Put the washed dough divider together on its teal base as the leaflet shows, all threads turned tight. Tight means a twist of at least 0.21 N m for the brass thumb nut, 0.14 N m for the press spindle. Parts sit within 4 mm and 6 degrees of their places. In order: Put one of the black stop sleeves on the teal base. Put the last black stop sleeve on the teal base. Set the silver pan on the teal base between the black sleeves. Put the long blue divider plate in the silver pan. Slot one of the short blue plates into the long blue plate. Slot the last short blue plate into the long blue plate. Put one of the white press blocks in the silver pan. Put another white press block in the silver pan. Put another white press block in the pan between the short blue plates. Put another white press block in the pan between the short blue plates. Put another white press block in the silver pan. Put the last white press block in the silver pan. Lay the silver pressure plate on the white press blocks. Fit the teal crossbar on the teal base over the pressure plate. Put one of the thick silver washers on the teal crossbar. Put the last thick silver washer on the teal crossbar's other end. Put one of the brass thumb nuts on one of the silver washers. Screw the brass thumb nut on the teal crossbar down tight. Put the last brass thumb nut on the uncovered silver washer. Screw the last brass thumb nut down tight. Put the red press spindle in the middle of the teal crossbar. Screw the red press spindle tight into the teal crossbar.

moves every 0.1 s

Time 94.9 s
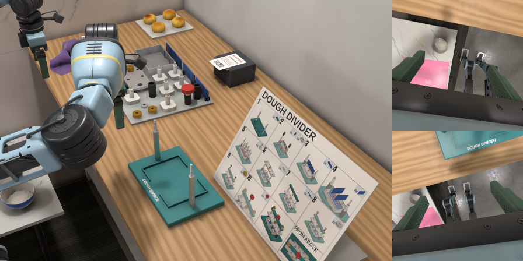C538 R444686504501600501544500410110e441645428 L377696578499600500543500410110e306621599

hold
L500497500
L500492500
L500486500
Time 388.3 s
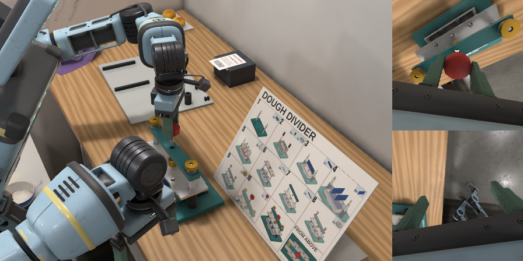C538 R476687395501600500435500424110e415653352 L481696497500600501476501403044e458654569

L500504501
L500506500
L500505500
L500503500
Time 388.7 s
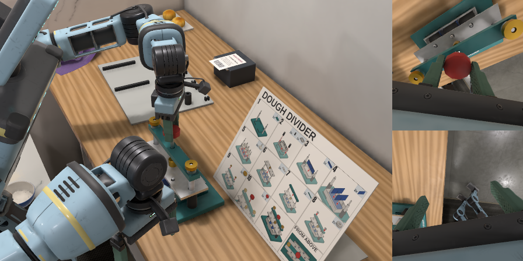C538 R476687395501600500435500424110e415653352 L481698497500600501476501403044e458655569

hold
hold
L500500500
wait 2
L500502500
L500505500
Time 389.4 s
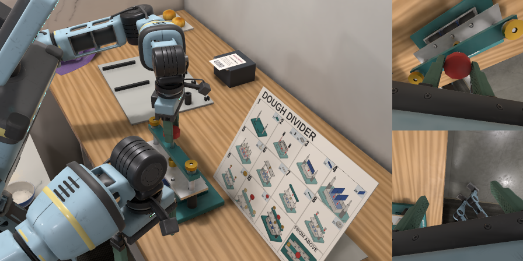C538 R476687395501600500435500424110e415653352 L481699497500600501476501403044e458655569

L500508500
L500509500
L500508500
L500506500
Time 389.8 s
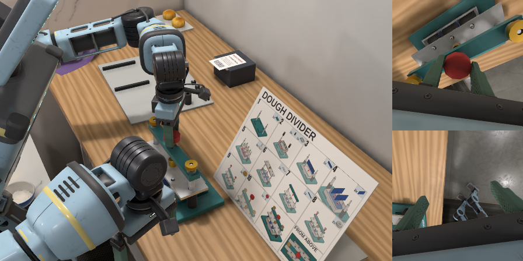C538 R476687395501600500435500424110e415653352 L481703497500600501476501403044e458657570

L500504500
L500503500
hold
hold
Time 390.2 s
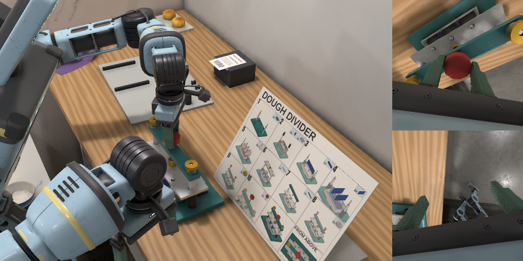C538 R476687395501600500435500424110e415653352 L481704497500600501476501403044e458658570

L500501500499522500500
L500501500499544500500e500504502
L500501500500553500500
L500501500500554500500
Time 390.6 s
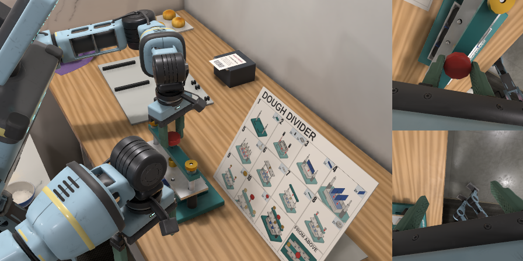C538 R476687395501600500435500424110e415653352 L481704497500600501424500435044e458659570

L500501500500553500500e500502501
L500500500500553500500
L500500500500554500500
L500500500500554500500
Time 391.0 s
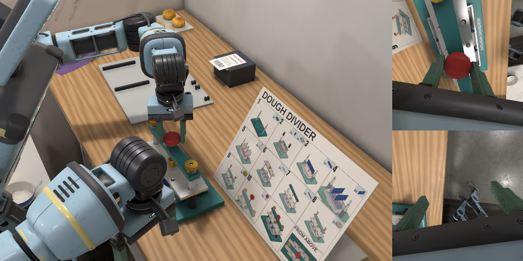C538 R476687395501600500435500424110e415654352 L481704496500600501400500509044e459661569

L500500500500553500500e500504501
L500500500500553500500
L500500500500554500500e500501500
L500500500500554500500
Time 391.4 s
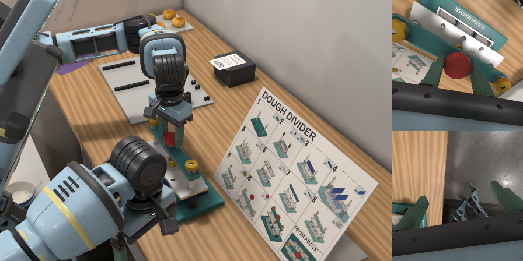C538 R476687395501600500435500424110e415653352 L481704497500600501436499577044e459662569

L500500501500553500500
L500500501500553500500
L500500501500554500500e500502501
L500501500500554500500
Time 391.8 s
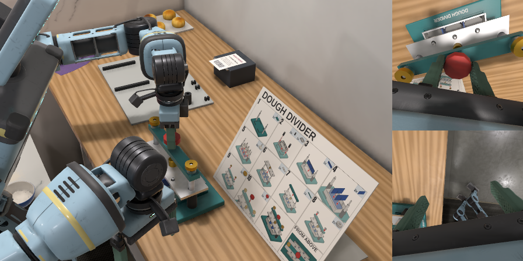C538 R476687395501600500435500424110e415653352 L481704497500600501511499599044e459664569

L500501500500553500500
L500501500500553500500e500501500
L500501501500554500500
L500501501500549500500
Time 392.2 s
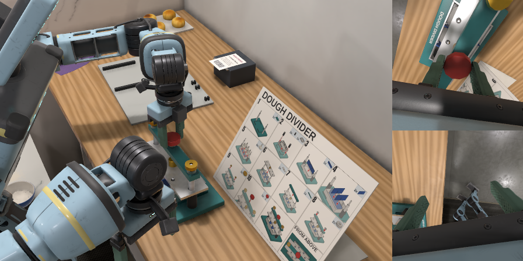C538 R476687395501600500435500424110e415653352 L481704497500600501578499562044e459665569

L500500500500531500500
L500500500500512500500
hold
hold
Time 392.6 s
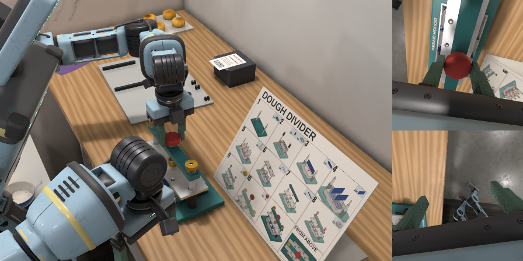C538 R476687395501600500435500424110e415653352 L481704497500600501588499547044e459665569

L500501500500500500510
L500501500500500500507
hold
hold
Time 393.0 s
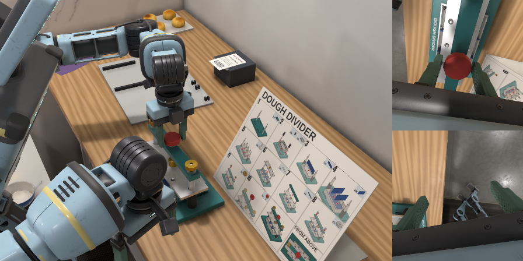C538 R476687395501600500435500424110e415653352 L481704497500600501588499547051e459666569

L500499500500496500500
L500499500500479500500e500497500
L500500500500460500500
L500500500500451500500e499495502
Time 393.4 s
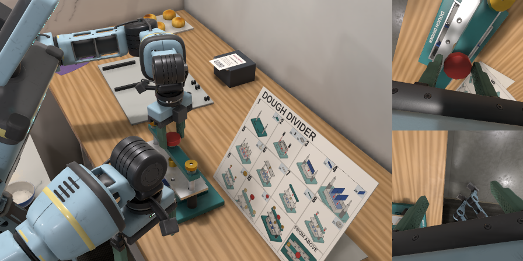C538 R476687395501600500435500424110e415654352 L481704497500600501563499577051e459665569

L500500500500448500500
L500499500500448500500
L500500500500449500500
L500500500500449500500e500498500
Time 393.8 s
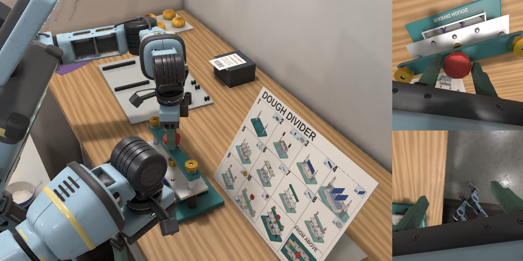C538 R476687395501600500435500424110e415653352 L481704497500600501492499600051e459664569

L500500500500448500500
L500499500500448500500e499495502
L500500500500449500500
L500500500500449500500
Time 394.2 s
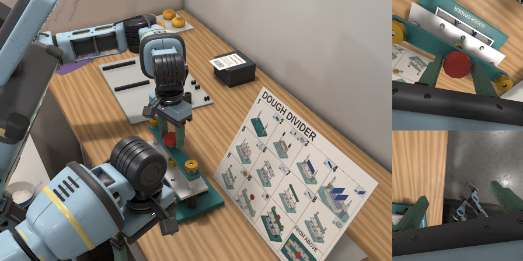C538 R476687395501600500435500424110e415653352 L481704497500600501425499566051e459662570

L500501500500449500500
L500500500500449500500e499496502
L500500500500449500500
L500499499500449500500
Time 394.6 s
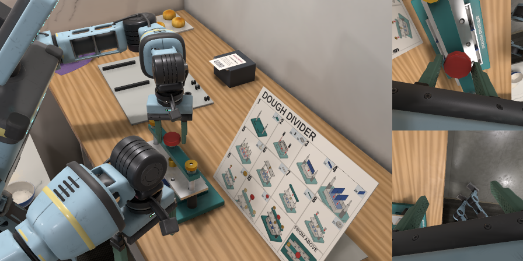C538 R476687395501600500435500424110e415653352 L481704497500600501400500496051e459661570

L500500499500448500500e499494501
L500500500500448500500
L500500501500449500500
L500500500500449500500
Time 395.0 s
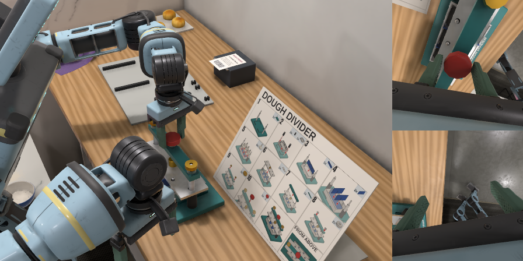C538 R476687395501600500435500424110e415653352 L481704497500600501431501427051e458660570

L500500500500449500500e499495501
L500500500499448500500
L500500500499448500500
L500500500500448501500e499495501
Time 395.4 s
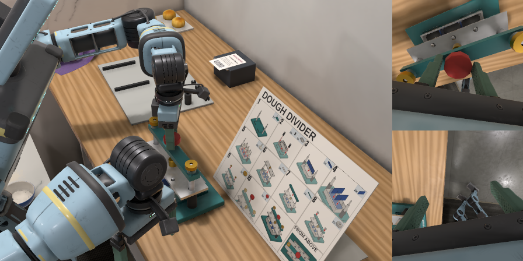C538 R476687395501600500435500424110e415653352 L481704497500600501501501400051e458658570

L500500499500448501500
L500500499500449500500
L500500500500449500500e499494501
L500500501500449500500
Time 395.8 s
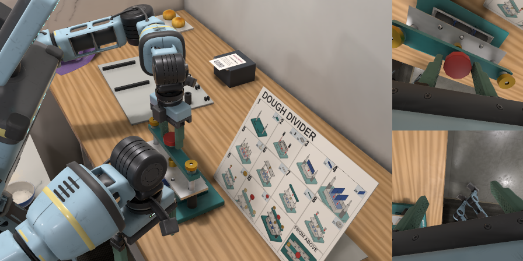C538 R476687395501600500435500424110e415654352 L481704497500600501563501423051e458656570

L500499500500453500500
L500499500500470500500
L500500500
L500500500500498500500
